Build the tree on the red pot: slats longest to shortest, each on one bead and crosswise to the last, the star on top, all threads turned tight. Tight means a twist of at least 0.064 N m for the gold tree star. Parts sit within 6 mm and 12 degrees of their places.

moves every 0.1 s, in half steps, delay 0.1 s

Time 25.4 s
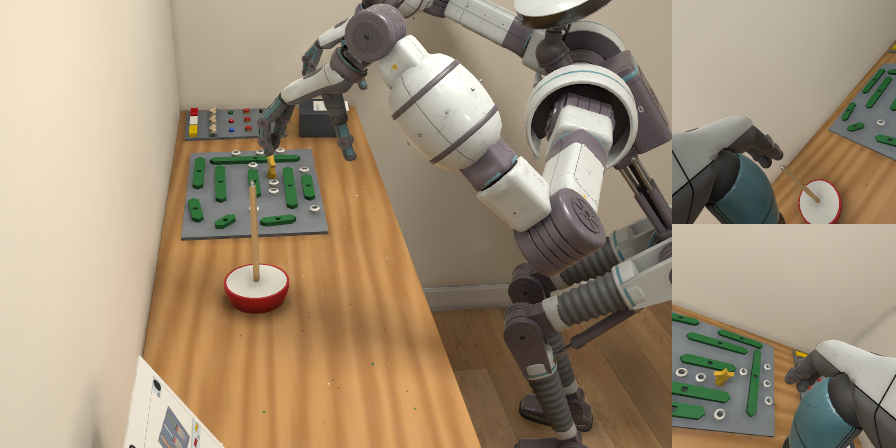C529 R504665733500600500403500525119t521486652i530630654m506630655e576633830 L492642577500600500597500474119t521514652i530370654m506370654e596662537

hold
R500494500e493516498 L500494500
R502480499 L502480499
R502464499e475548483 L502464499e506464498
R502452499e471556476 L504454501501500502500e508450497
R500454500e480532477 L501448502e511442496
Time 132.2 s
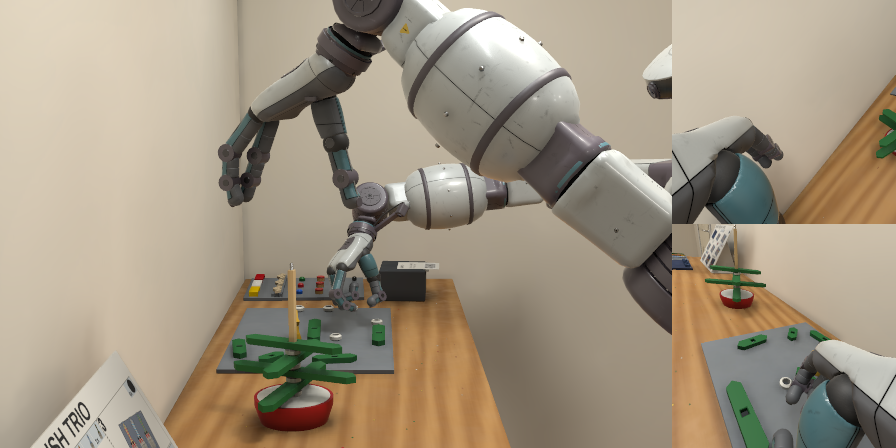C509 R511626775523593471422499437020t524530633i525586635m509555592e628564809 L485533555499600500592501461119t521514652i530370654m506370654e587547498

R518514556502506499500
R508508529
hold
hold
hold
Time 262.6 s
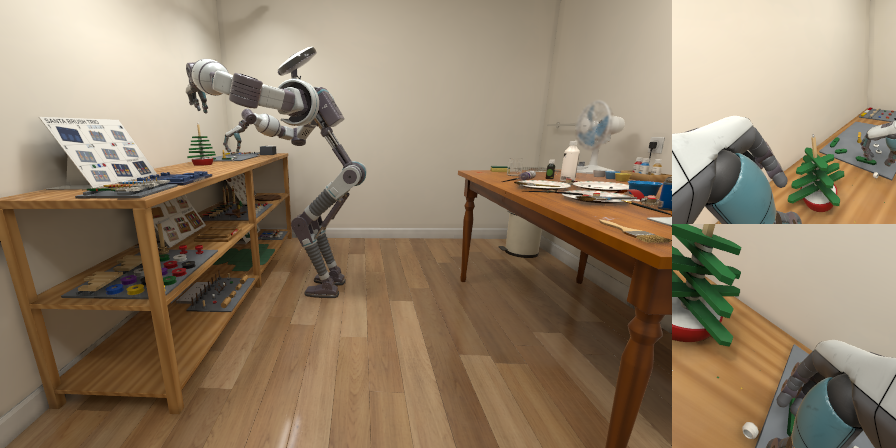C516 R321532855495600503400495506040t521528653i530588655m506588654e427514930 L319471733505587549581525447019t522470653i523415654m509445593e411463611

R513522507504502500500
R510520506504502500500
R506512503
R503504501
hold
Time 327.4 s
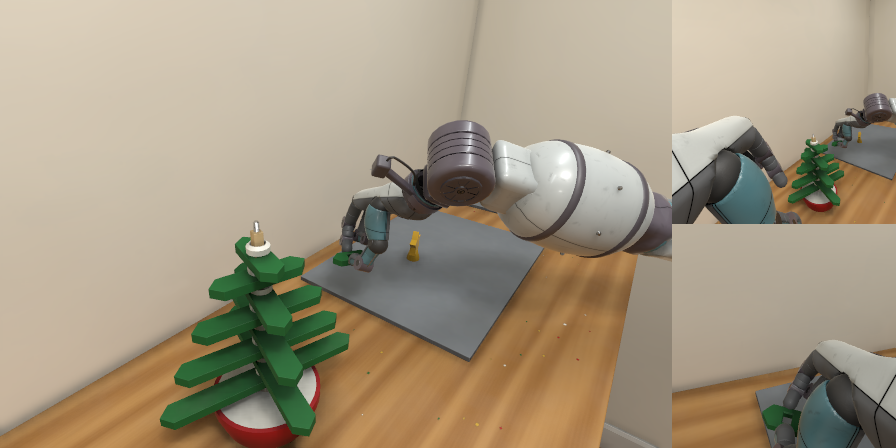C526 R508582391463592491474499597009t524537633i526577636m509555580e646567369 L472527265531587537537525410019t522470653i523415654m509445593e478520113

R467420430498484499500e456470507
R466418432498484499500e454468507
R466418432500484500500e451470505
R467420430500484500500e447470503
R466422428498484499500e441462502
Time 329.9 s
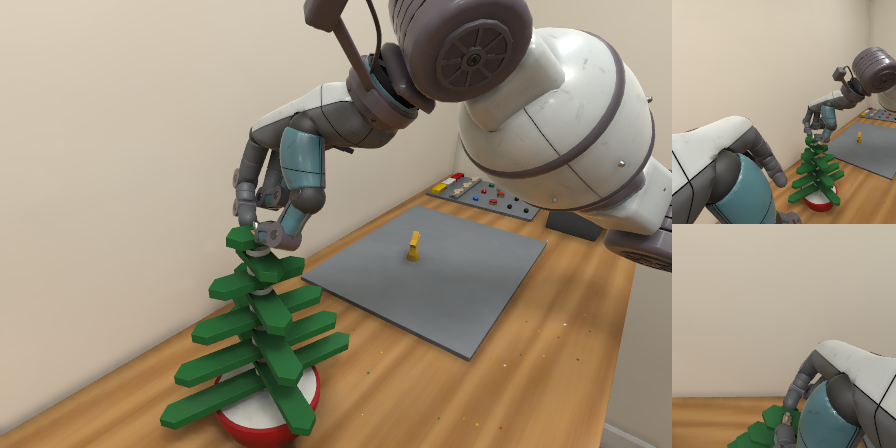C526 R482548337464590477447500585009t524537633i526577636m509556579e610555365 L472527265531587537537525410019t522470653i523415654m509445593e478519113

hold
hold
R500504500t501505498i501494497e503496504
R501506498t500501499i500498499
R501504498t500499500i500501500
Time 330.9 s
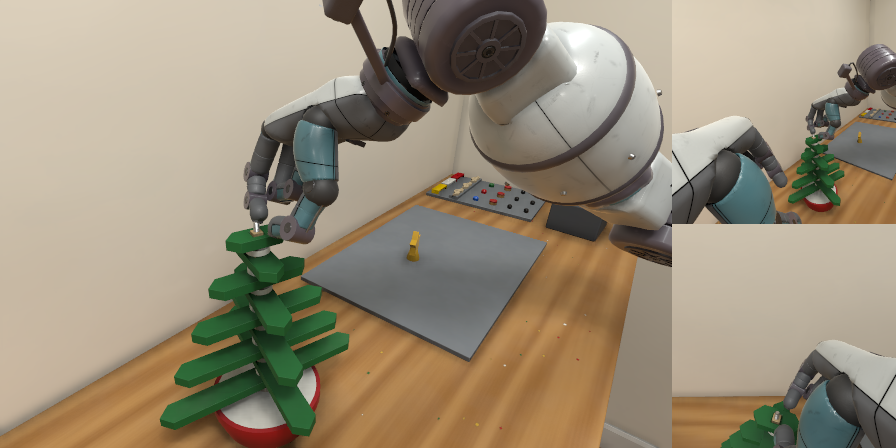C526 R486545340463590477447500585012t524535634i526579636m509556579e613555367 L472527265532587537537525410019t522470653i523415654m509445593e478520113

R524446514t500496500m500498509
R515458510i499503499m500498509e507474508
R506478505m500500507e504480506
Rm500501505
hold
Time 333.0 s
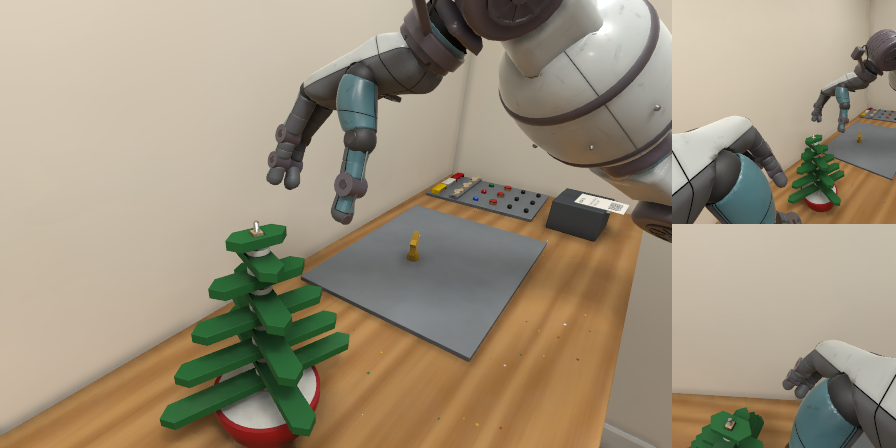C526 R497539352469592477441500581097t522499653i530618655m506616655e623550371 L472527265532587537537525410019t522470653i523415654m509445593e478520113

R552538586507484490500t500511500i500492500m500489500e574502512
R550536585509482491500t500511500i500490500m500489500e569502509
R550540585509482491500t500511500i500490500m500489500e564504507
R550542585509484491500t500510500i500489500m500489500e563506504
R550540585509484491500t500509500i500489500m500489500e557504501
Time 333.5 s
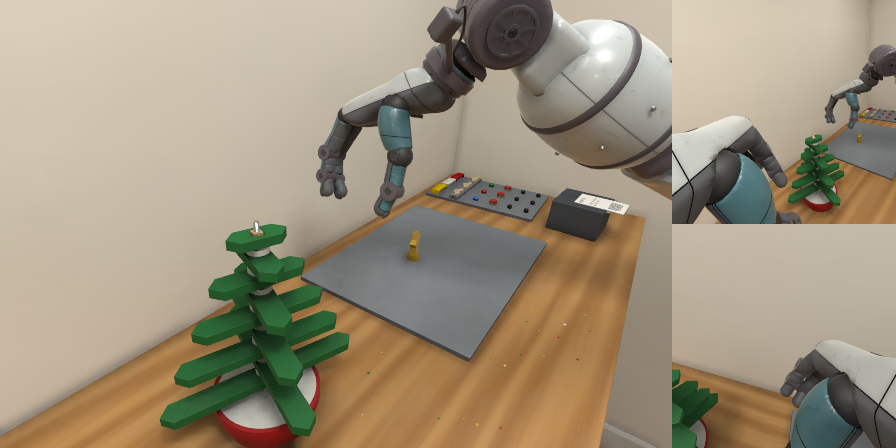C526 R511550376481596481429500570065t521516653i530604655m506599655e642551374 L472527265531587537537525410019t522470653i523415654m509445593e478520113

R550542585508484493500t500509500i500489500m500489500e553502501
R549544582508484493500t500509500i500489500m500495500
R549546582510484494500t500498500i500499500m500499500
R549544582510486494500t500502499i500497499m500498499
R550548580510486494500t500499500i500498500m500498500
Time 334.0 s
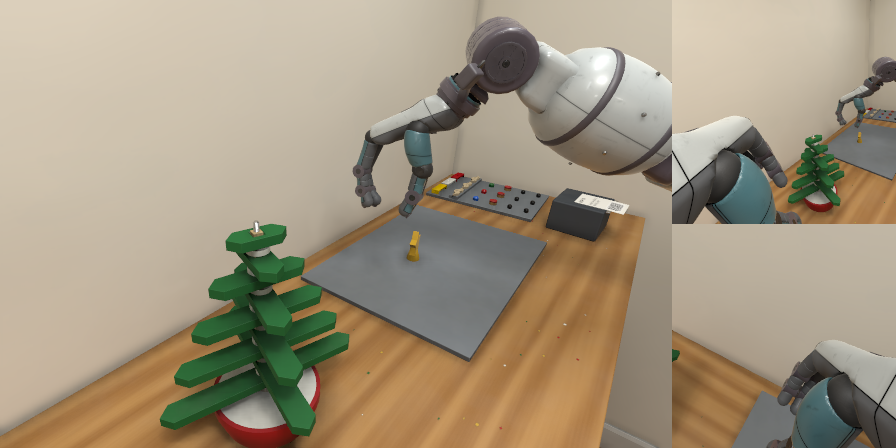C526 R525562398490599487419500558045t521525653i530592655m506589655e656552374 L472527265531587537537525410019t522470653i523415654m509445593e478520113

R550548580510484494500t500504500i500495500
R550548580510486494500t500503500i500496500e535498497
R549550577509486495500i500499500m500499500
R547552577509486495500t500507499i500496499m500497499
R546552574509486495500t500501500i500499500m499500500
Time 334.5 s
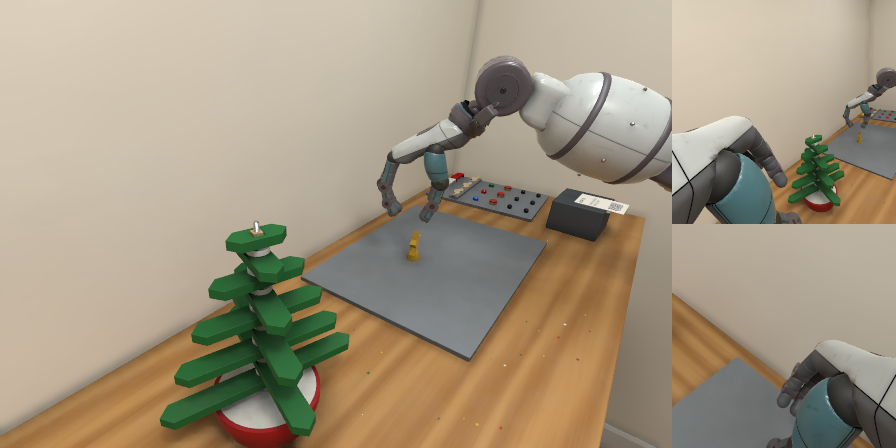C526 R540577422498600495411500545036t522529653i530587654m506586654e666554372 L472527265531587537537525410019t522470653i523415654m509445593e478520113

R537540561508490497500t500502500i500498500m500499500
R526530542507494499500t500505500i500496500m500498500
R514516522505496498500t500499500i500501500m500501500
hold
hold
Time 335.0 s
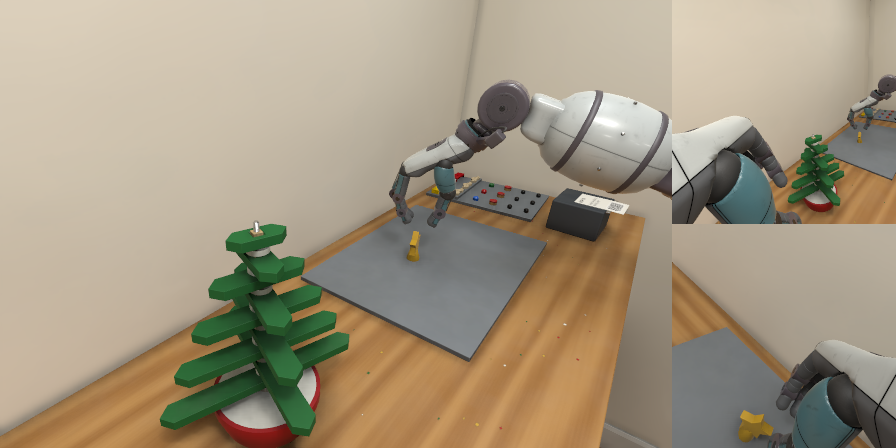C526 R546583432500600500408500540032t521532653i530584654m506585654e668555372 L472527265531587537537525410019t522470653i523415654m509445593e478520113

hold
R495510491500498500500t500500501i500499500m500498500
R492524485501496503500t500504500i500496500m500495500
R488536479t500504500
R490538479502498501500t500505500i500496500m500495500
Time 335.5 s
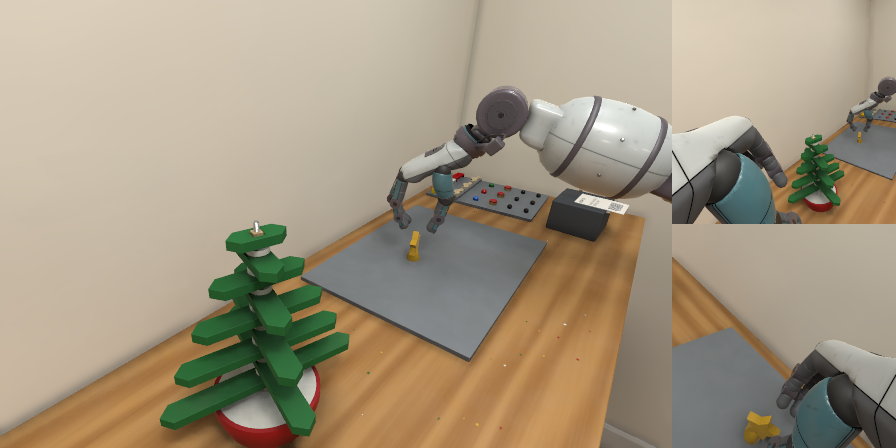C526 R545588429499600501408499538030t521533653i530583654m506582654e669558371 L472527265531587537537525410019t522470653i523415654m509445593e478520113

R493534483i500496500m500495500
R495526487t500503500i500496500m500495500
R497514492t500504500i500496500m500495500
Rt500504500i500496500m500495500
Rt500504500i500496500m500495500
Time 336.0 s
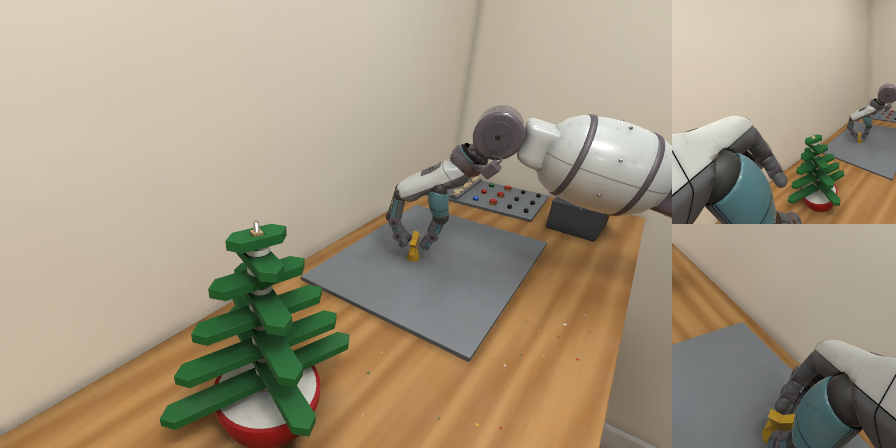C526 R543593426499600501407499538019t522537653i529578654m506576654e669560370 L472527265531587537537525410019t522470653i523415654m509445593e478520113

Rt500504500i500496500m500495500
Rt500504500i500496500m500495500
Rt500504500i500496500m500495500
Rt500499500i500495500m500495500
R500498500t500505499i500498499m500499499
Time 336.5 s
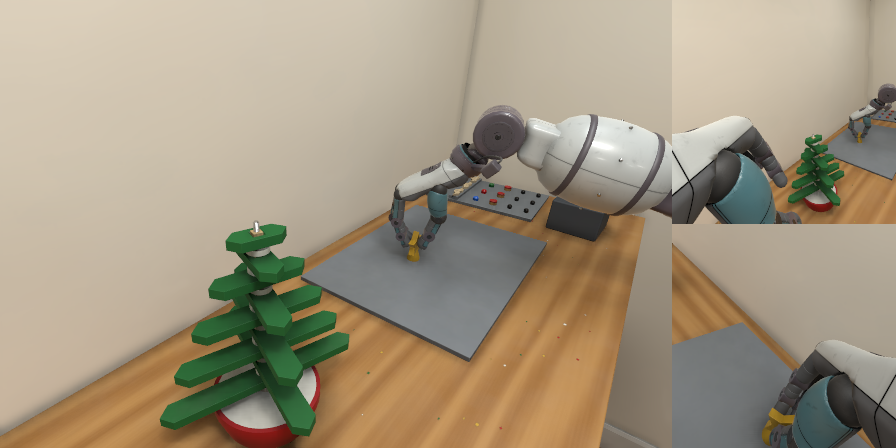C526 R543593427499600501407498538009t522541654i529573655m506569655e669560370 L472527265531587537537525410019t522470653i523415654m509445593e478520113

R499480497t501515495i500493497m500497497e500486504
R494456490t502526491i500488495m501495496e496478507
R479440470500504500500t503525490i500486494m501492496e489478508
R463440444498508499500t503524491i500485494m501491496
R454438431500510500500m500490496
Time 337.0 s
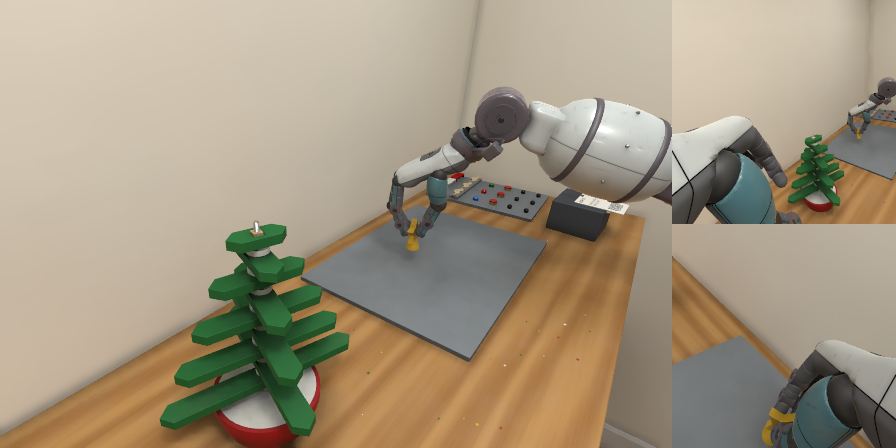C526 R540584422499600501408498540006t522544652i530572654m506570654e669557371 L472527265531587537537525410019t522470653i523415654m509445593e478520113

R451438427500510500500t502523492
R451438427500510500500
R452440430498510499500
R450440429498508499500e449478508
R451440427501508498500e447474508
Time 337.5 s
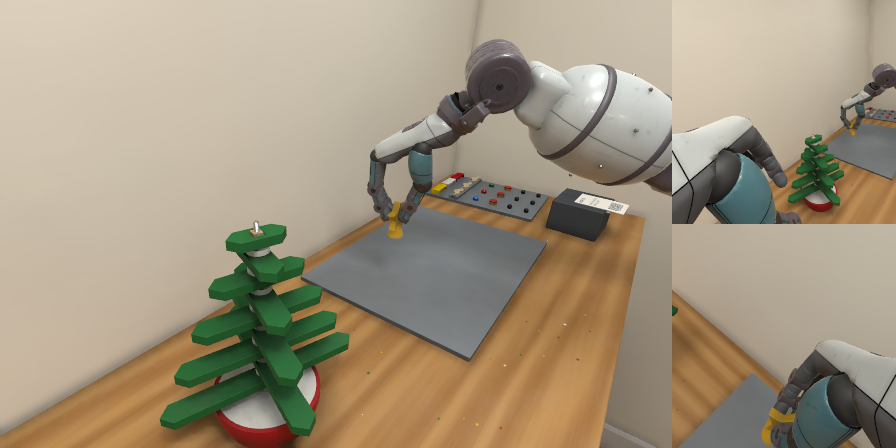C526 R526566401499600500413499549006t522544653i531571654m505569655e656552374 L472527265531587537537525410019t522470653i523415654m509445593e478520113

R451438427501510498500e439476506
R453438428500510500500e436476504
R453440428498510499500e432472502
R452440430500510500500
R449440426500510500500
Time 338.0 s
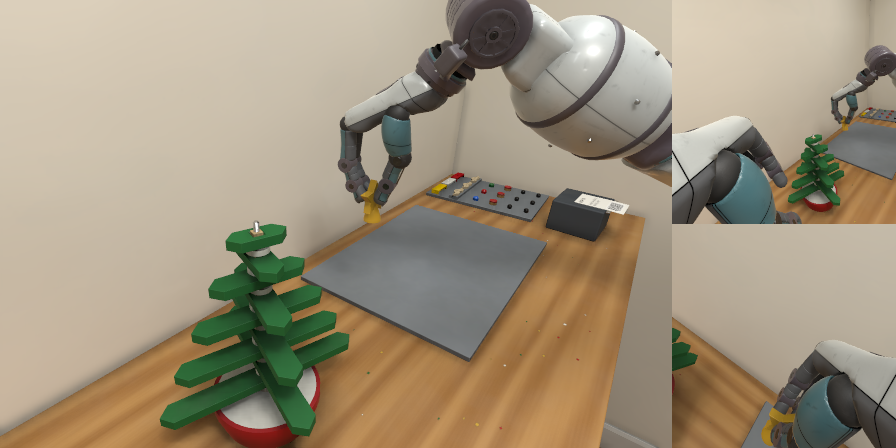C526 R514551383499600500417499556006t522544653i531571654m505569655e643547375 L472527265531587537537525410019t522470653i523415654m509445593e478520113

R450442424500510500500
R450446424501510498500
R450448424501510498500e419460487
R447452423500508500500e421462484
R446456420500508500500e415462478
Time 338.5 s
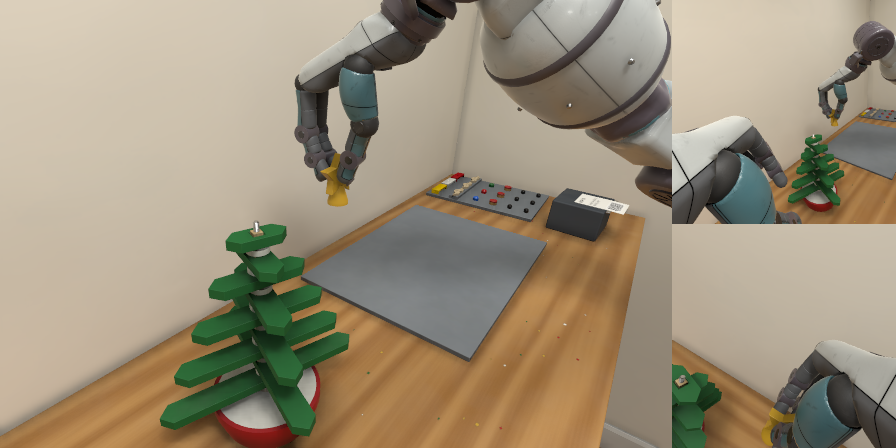C526 R501536363500600501423499564006t522544653i531571654m505569655e622538373 L472527265531587537537525410019t522470653i523415654m509445593e478520113

R447466418498510499500e415466474
R448474421500510500500e427456475
R457486434500506500500e452452481
R470498452500504500500e467468486
R486500475
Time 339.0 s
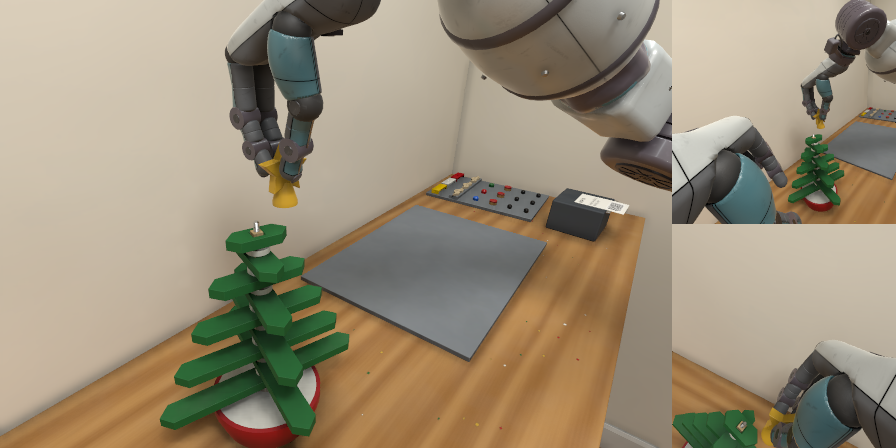C526 R488529343500600500428500569006t522544653i531571654m505569655e602527367 L472527265532587537537525410019t522470653i523415654m509445593e478520113

R496504494
hold
hold
R488504488504500500500
R476508477506500501500
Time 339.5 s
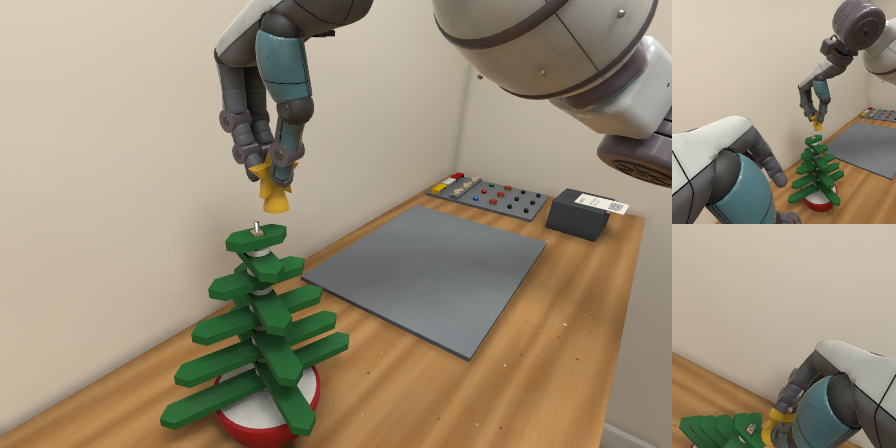C526 R486530341500600500428500570006t522544653i531571654m505569655e600526366 L472527265531587537537525410019t522470653i523415654m509445593e478520113

R476514477504500500500
R484516488
R495516496502500501500t503523491m501490495
R498520499502502501500e502502501
R497520501500516500500e498484499
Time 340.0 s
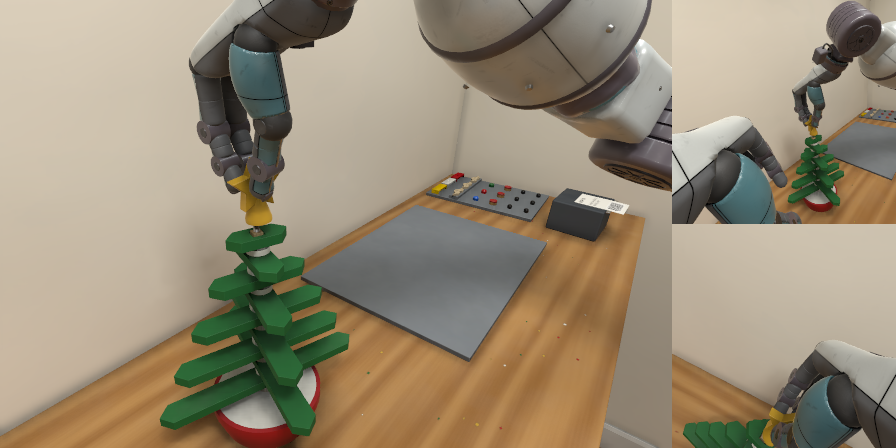C526 R483532337499600504429497570006t522544653i531571654m506569654e596526364 L472527265531587537537525410019t522470653i523415654m509445593e478520113

R496520500498530499500e493464496
R496514500500536500500e487452491
R499506502501538498500e487450491
R501504503501538498500e484448488
R501502503500538500500e481448484
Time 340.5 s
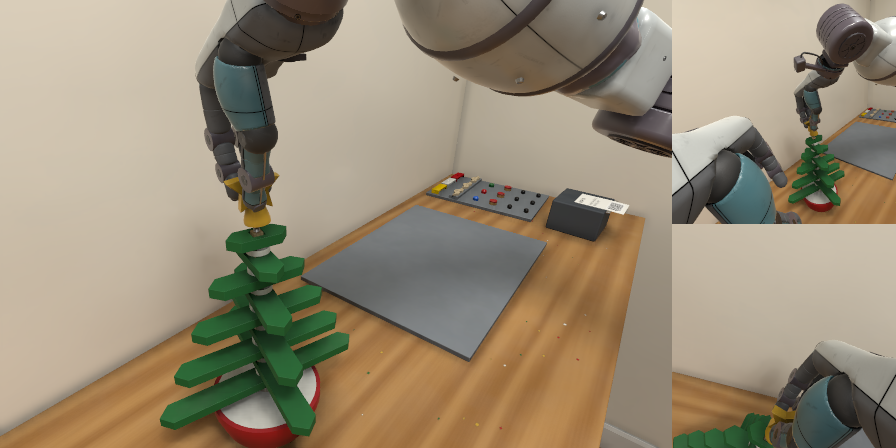C526 R482535337501600503454498589006t523544653i531571654m506569654e592514362 L472528265532587537537525410019t522470653i523415654m509445593e478520113

R501494503502538501500e480442481
R502500501501534498500e481454484
R501500503501520498500
hold
hold
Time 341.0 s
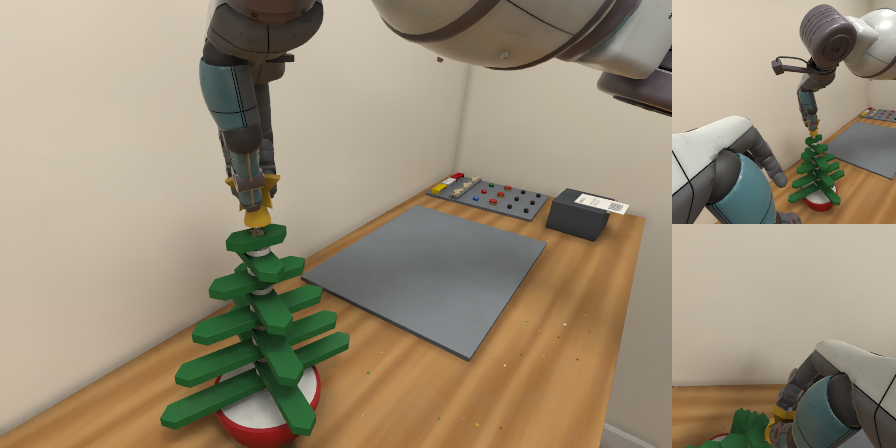C526 R482534338502600503476497597006t523544653i531571654m506569654e589505359 L472527265532587537537525410019t522470653i523415654m509445593e478520113

R502502501500500500500
hold
hold
R500498500e501488498
R500494500e504476497
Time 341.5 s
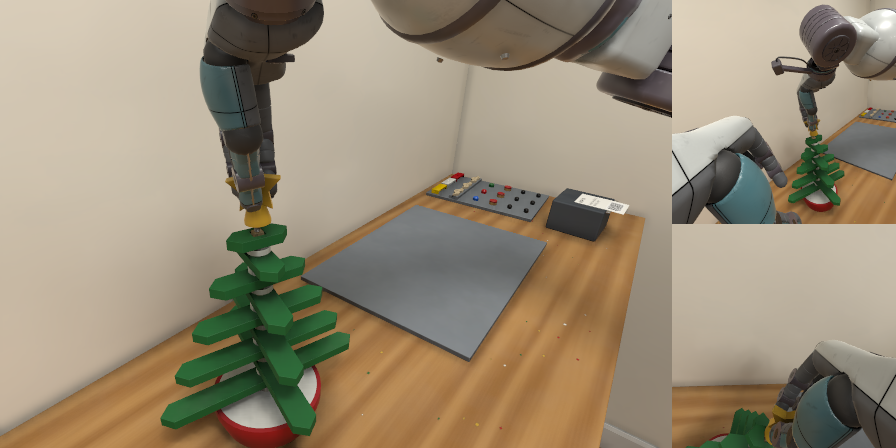C526 R482534338502600503476497597006t523544653i531571654m506569654e589504358 L472527265532587537537525410019t522470653i523415654m509445593e478520113

R502492501502492501500e516468503
R501496498502480501500e527466509
R501496498502472501500e537458511
R501502498499468502500e539474515
R499498497501464503500
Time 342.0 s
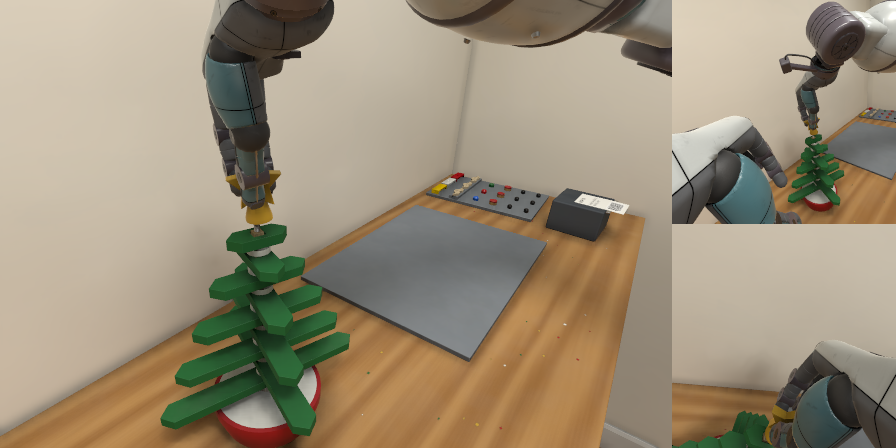C526 R482533337501600505459496591006t523544653i531571654m506569654e596495360 L472527265531587537537525410019t522470653i523415654m509445593e478520113

R501500498501464503500
R501500498501464503500
R504500497499464502500
R502502496498466504500
R501500498498470504500t500523492m501490495e529528519
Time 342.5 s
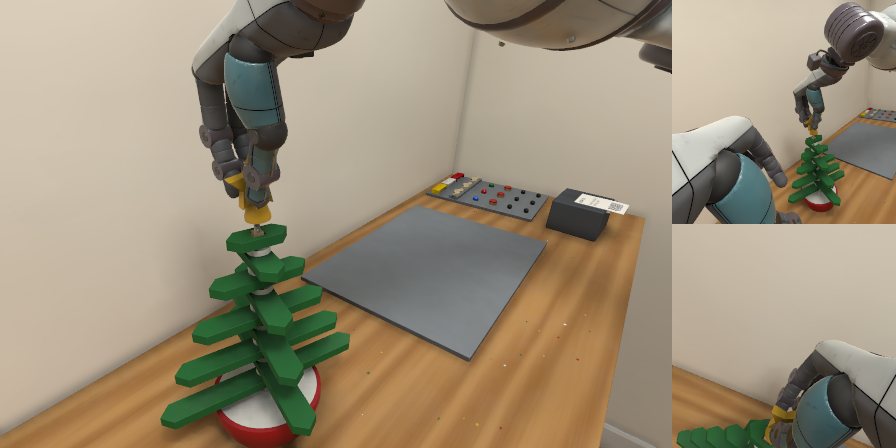C526 R482533336497600506431493572006t523544653i531571654m506569654e605499365 L472527265531587537537525410019t522470653i523415654m509445593e478520113

R500500500499480502500 Le500496500
R500502500e508512506
Re501510503
hold
hold
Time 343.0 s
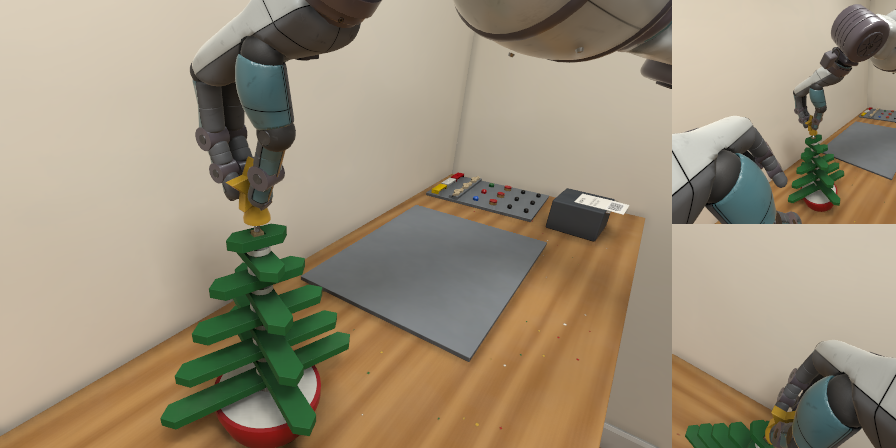C526 R482533336496600506425493566006t523544653i531571654m506569654e607502367 L472527265531587537537525410019t522470653i523415654m509445593e478519113

R500502500497500501500
R502504501
R502506501497500501500
R500508500
R500510500
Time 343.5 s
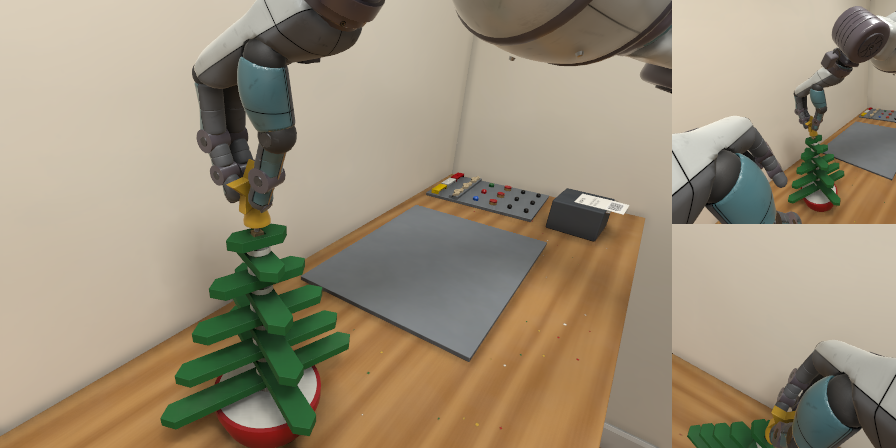C526 R482534336495600504425494566006t523544653i531571654m506569654e607503367 L472527265531587537537525410019t522470653i523415654m509445593e478519113

R500510500
R500508500
R500508500
R501510498
hold
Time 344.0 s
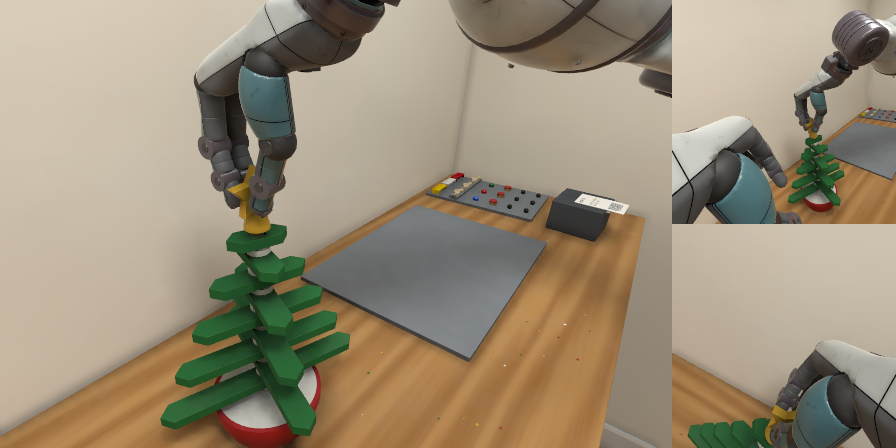C526 R482535337495600504425493566006t523544653i531571654m506569654e607505368 L472527265531587537537525410019t522470653i523415654m509445593e478519113

hold
R500510500500502500500
R500506500500516500500
R500504500500530500500
R498504499501536498500e469478482
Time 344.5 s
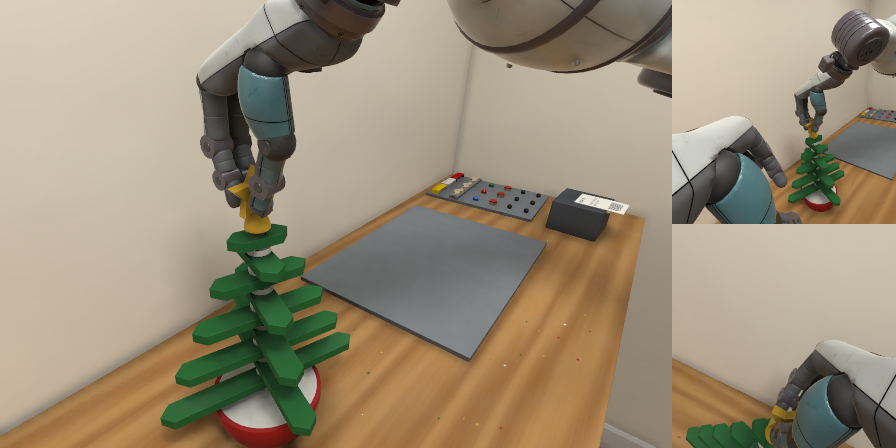C526 R482535337494600504431493572006t523544653i531571654m506570654e607504367 L472527265531587537537525410019t522470653i523415654m509445593e478519113

R498504499501538498500
R499504497503538499500
R501502498503538499500
R498504499501538498500e464468473
R498504499501536498500e473452473
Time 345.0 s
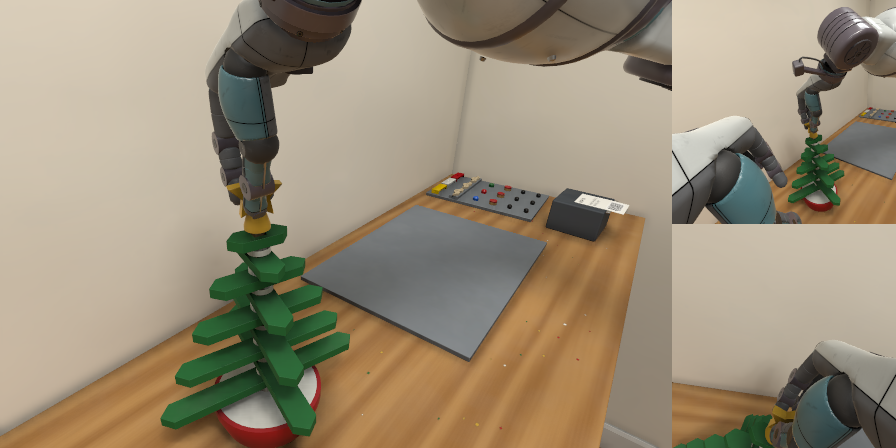C526 R482535337496600505462494592006t523544653i531571654m506570654e596498361 L472528265531587537537525410019t522470653i523415654m509445593e478520113

R501502498503522499500
hold
hold
hold
hold
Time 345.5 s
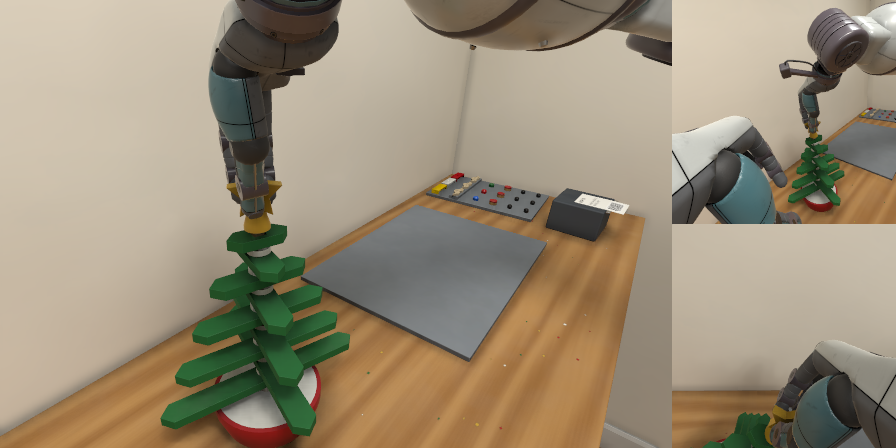C526 R482535337497600506471493596006t523544653i531571654m506570654e594495359 L472527265531587537537525410019t522470653i523415654m509445593e478520113

R500500500500500500500
R500500500
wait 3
Rt500513496i499492497m500494497
Rt500501500i500499500m500499500
Rt500499500i500501500m500501500
hold
Rt500499499i500501499m500501499
Rt500499500i500501500
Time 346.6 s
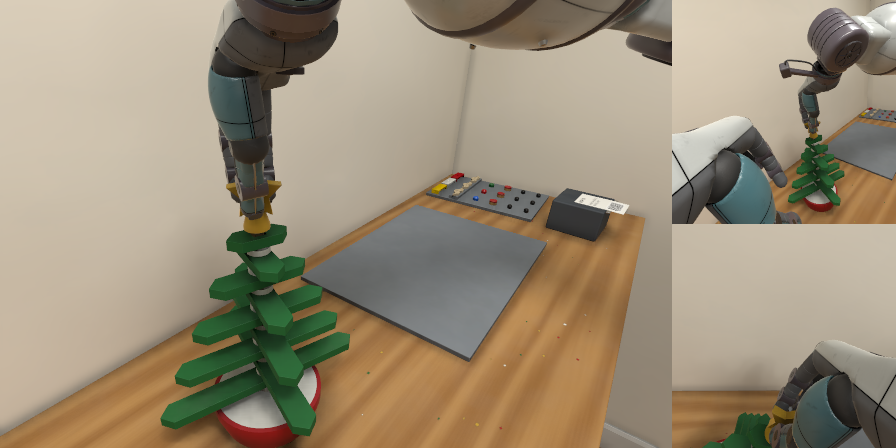C526 R482535337497600506471493596010t523542653i531573654m506571655e594495359 L472527265531587537537525410019t522470653i523415654m509445593e478520113

Rt500496500i500504500m500504500
Rt499492500i500509500m500511500
Rt499492500i500509500m500511500
Ri499506501
hold
hold
